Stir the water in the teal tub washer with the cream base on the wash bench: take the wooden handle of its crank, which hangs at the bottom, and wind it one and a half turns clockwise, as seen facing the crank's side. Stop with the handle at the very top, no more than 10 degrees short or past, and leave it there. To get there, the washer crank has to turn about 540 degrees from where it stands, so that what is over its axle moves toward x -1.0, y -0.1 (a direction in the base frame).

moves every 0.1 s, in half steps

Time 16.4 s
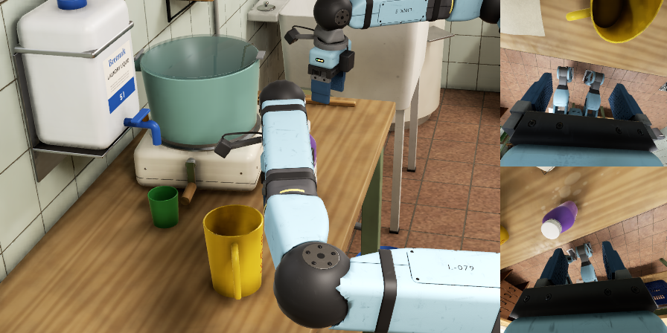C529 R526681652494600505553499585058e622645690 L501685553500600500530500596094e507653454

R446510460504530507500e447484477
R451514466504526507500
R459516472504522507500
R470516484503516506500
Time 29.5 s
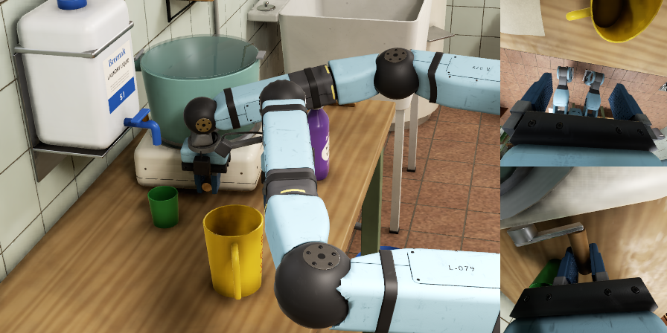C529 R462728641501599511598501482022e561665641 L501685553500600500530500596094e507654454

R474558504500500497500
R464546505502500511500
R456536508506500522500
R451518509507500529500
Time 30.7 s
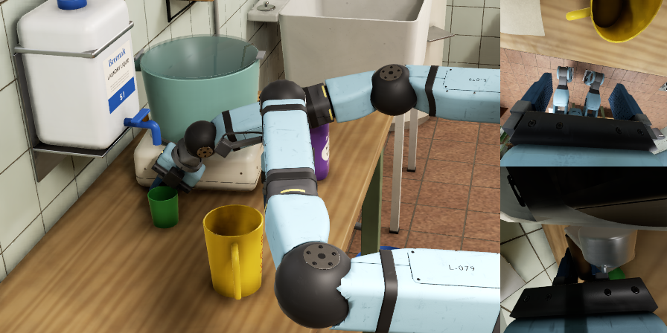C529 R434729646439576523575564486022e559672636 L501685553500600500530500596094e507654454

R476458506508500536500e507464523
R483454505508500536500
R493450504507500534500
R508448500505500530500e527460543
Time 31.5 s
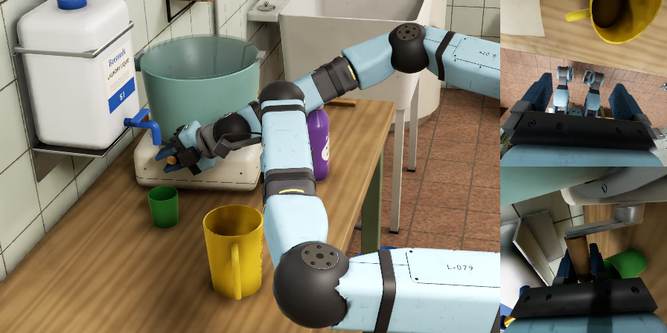C529 R439711645416548526547588492022e570657654 L501685553500600500530500596094e507654454

R540484494498500489500
R529488496499502487500
R521488497499502490500
R514490498
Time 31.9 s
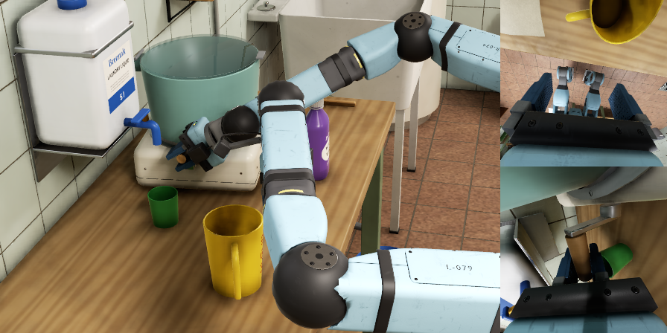C529 R445710644421555526554583490022e573652658 L501685553500600500530500596094e507653454

R507490499
hold
hold
R503492500500500500500
R501498499
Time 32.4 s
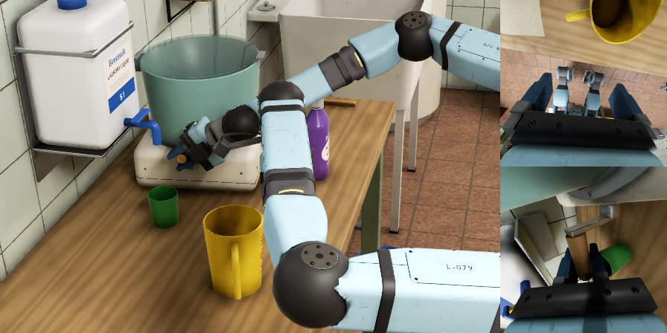C529 R445710644421555526554583490022e573652658 L501685553500600500530500596094e507653454

hold
hold
hold
R500498500
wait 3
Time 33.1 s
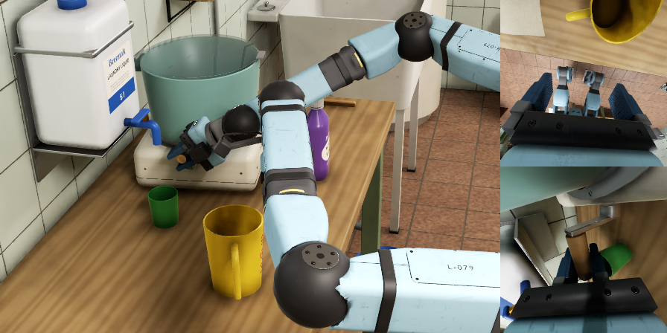C529 R445710644421555526554583490022e573652658 L501685553500600500530500596094e507653454

R500498500500500500523
hold
hold
R501504499
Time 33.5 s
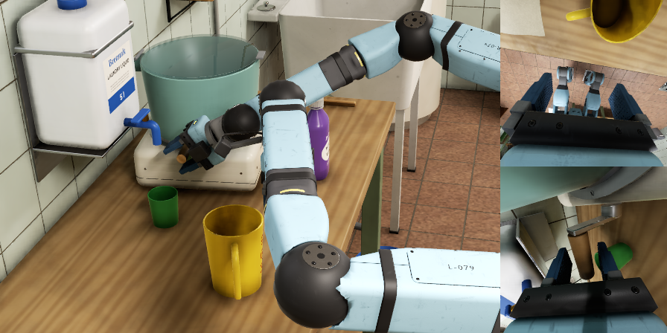C529 R445709644420555526554583490045e573652658 L501685553500600500530500596094e507653454

R504500499
R519486494
R536472492500500497500
R558466493501496489500
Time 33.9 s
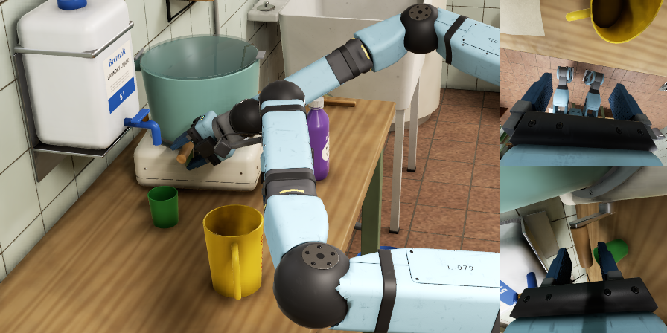C529 R449707643421555526555583490045e576649661 L501685553500600500530500596094e507654454

R575468497500492479500
R585468505500490473500e553442535
R587470513500490467504
R590468519500490465500
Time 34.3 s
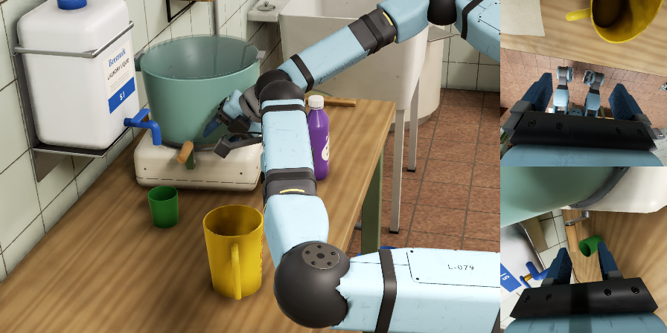C529 R470698644434572521573569496048e588637669 L501685553500600500530500596094e507653454

R589468525500488465507
R588466532500488465500
R585464534500490465503
R583464536500490465500
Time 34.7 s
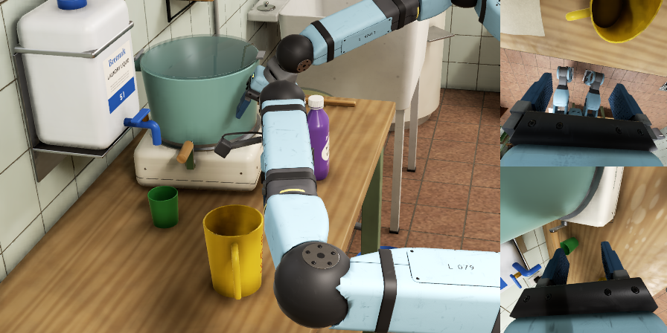C529 R489691651453586517588548503055e602631676 L501685553500600500530500596094e507653454

R583464541499488463504
R584468546499488463500e549482518
R582472550500490465500
R582480553500490465500
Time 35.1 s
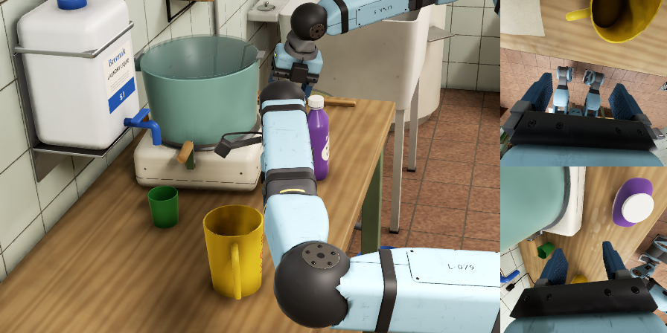C529 R508684662476596514597523511059e614627681 L501685553500600500530500596094e507653454

R578490554500490465500
R568502549502490469500
R553508538500492476500
R534510526499496484500e514520512
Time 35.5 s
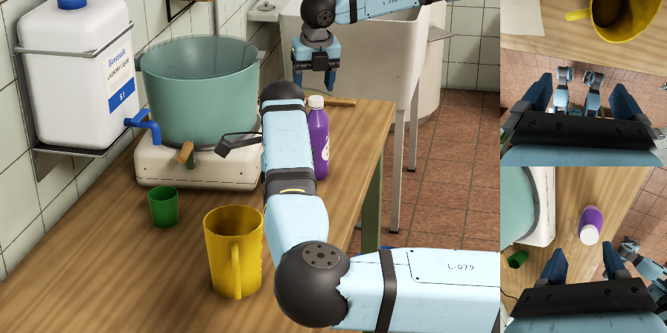C529 R522684671494599513598503518059e621628685 L501685553500600500530500596094e507653454

R519508515502498490500e505520509
R508504509
hold
hold
hold
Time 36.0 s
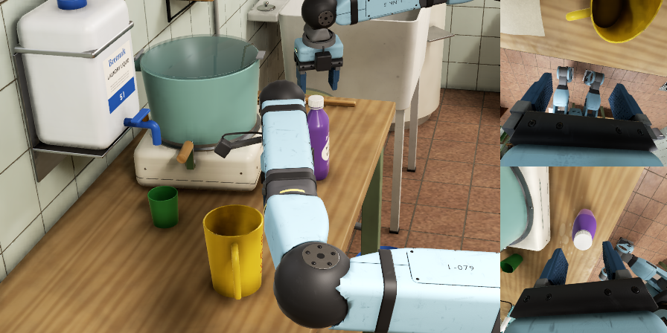C529 R523685673497599514598500518059e622631686 L501685553500600500530500596094e507653454

R500502500
hold
hold
R500502500500500500496
R497518503
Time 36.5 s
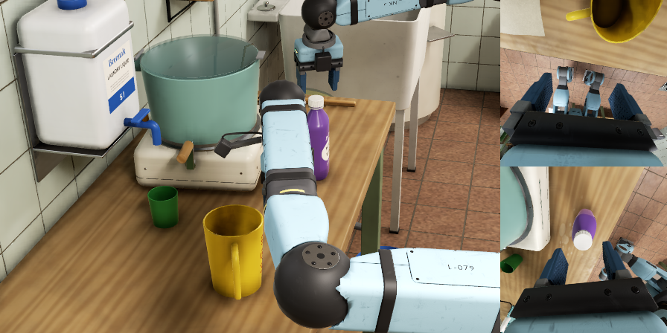C529 R523685673497599514598500518059e622631686 L501685553500600500530500596094e507653454

R497534505499500499488
R497542505
R498542507500500500496
R500530506
